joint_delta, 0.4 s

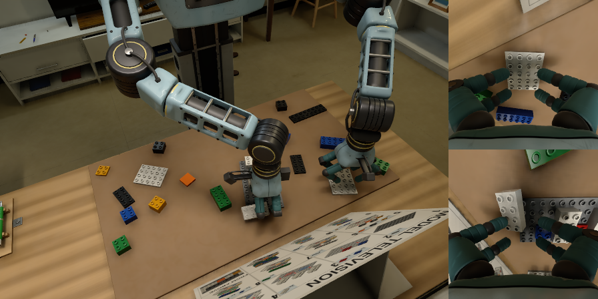R joints 68 14 -90 59 -105 75 64, 548 -84 37, 0 1 -100, -95 31 0, 40, tips 19 -28 113, 19 28 113, -19 28 113, -19 -28 112. L joints 72 18 -96 54 -97 71 -73, 569 141 35, 0 0 -100, -37 -93 0, 35, tips 19 26 110, 19 -26 110, -19 -26 110, -19 26 110. Torso joints 738. Base. Camera 879 -294 682, -62 22 -75, 39 92 -5

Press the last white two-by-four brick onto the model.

R504522505499507501475501t500500500i500501500m500501500r500499500 L500500500500500500500501t500500500i500500500m500500500r500500500
